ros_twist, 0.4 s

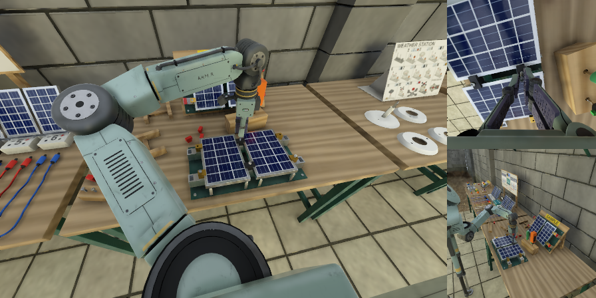R 630 -163 966, 0 0 -100, 97 -23 0, 8. Base. Head -11 49. Camera 233 -15 1339, 65 -13 -75, -20 -98 0

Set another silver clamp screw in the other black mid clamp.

twist: {linear: {x: 0.000, y: 0.000, z: -0.048}, angular: {x: 0.00, y: 0.00, z: 0.00}}
gripper: {position: 0.007}
cmd_vel: {linear: {x: 0.000, y: 0.000}, angular: {z: 0.000}}
head: {pan: 0.00, tilt: 0.00}
